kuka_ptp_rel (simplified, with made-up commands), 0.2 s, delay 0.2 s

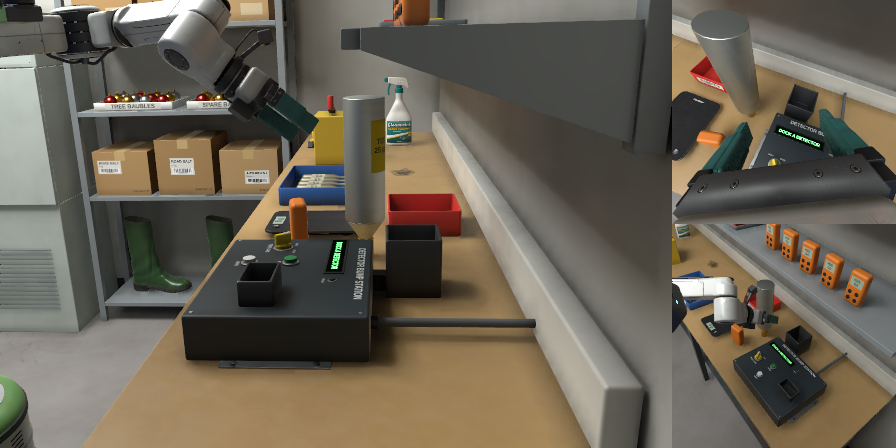R joints -113 92 87 102 -51 -61 102, 635 557 284, 39 66 -64, 92 -30 25, 94. Torso joints 497. Camera 1489 -92 434, -73 62 -29, 65 76 -3

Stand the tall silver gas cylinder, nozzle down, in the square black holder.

PTP_REL {A1 -2.03, A2 -1.86, A3 3.35, A4 -2.17, A5 8.58, A6 7.16, A7 0.68}
SET_torso({t1 1.5})
